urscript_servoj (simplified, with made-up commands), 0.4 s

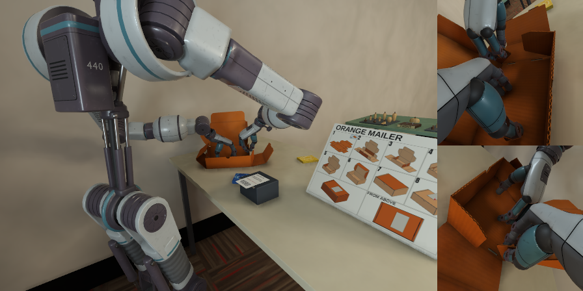R joints 59 31 -67 72 95 -60 -96, 724 -77 61, 33 11 -94, -39 92 -3, 0, tips 21 47 152, 33 64 153, 6 65 153. L joints 41 33 -62 100 26 -58 33, 617 22 22, 1 1 -100, -88 47 0, 77, tips 21 -8 153, 30 -107 154, 6 -105 154. Torso joints 571. Base. Camera -433 -581 481, 82 50 -29, 50 -86 -9
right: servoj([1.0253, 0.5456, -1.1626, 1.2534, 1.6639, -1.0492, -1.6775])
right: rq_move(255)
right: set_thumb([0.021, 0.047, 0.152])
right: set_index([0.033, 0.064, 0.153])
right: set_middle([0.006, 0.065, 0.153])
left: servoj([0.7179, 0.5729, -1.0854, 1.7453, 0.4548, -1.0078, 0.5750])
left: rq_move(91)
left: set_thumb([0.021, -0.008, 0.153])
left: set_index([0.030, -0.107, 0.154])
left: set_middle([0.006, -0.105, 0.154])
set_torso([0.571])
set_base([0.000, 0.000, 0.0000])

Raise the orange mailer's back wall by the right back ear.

right: servoj([0.9522, 0.6062, -1.1437, 1.3635, 1.6024, -0.8975, -1.6183])
right: set_thumb([0.025, 0.076, 0.140])
right: set_index([0.029, 0.048, 0.146])
right: set_middle([0.007, 0.054, 0.149])
left: servoj([0.7117, 0.5682, -1.0904, 1.7246, 0.4392, -0.9919, 0.5731])
left: rq_move(123)
left: set_thumb([0.022, -0.013, 0.153])
left: set_index([0.030, -0.106, 0.154])
left: set_middle([0.006, -0.104, 0.155])
set_torso([0.569])
set_base([0.000, 0.000, -0.0004])
